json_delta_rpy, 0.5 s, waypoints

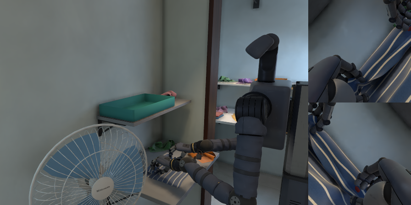R 522 -36 801, 57 -2 -82, 79 29 54, 20, tips 15 29 125, 21 65 125, 4 64 125, -12 64 122, -27 66 109. L 526 142 801, 57 -1 -82, -77 33 -54, 20, tips 15 -29 124, 21 -64 125, 4 -64 125, -12 -64 121, -28 -67 109. Base. Camera -50 1109 1419, 52 -83 -21, -85 -53 0

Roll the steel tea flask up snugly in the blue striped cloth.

{"right": {"position": {"x": -3.3, "y": -1.8, "z": -0.1}, "grip": 0.28, "thumb": {"thumb_x": 0.0, "thumb_y": -3.1, "thumb_z": -0.1}, "index": {"index_x": -0.2, "index_y": 2.4, "index_z": -0.6}, "middle": {"middle_x": -0.1, "middle_y": 3.8, "middle_z": -0.2}, "ring": {"ring_x": 0.0, "ring_y": 3.3, "ring_z": 0.0}, "little": {"little_x": -0.1, "little_y": 3.1, "little_z": 0.0}}, "left": {"position": {"x": -2.7, "y": 0.9, "z": 0.3}, "rotation": {"roll": 0.1, "pitch": 0.0, "yaw": 0.0}, "grip": 0.27, "thumb": {"thumb_x": -0.2, "thumb_y": 3.2, "thumb_z": 0.4}, "index": {"index_x": 0.1, "index_y": -3.6, "index_z": 0.6}, "middle": {"middle_x": 0.0, "middle_y": -2.6, "middle_z": 0.0}, "ring": {"ring_x": 0.0, "ring_y": -4.1, "ring_z": 0.0}, "little": {"little_x": 0.3, "little_y": -3.2, "little_z": -0.2}}}
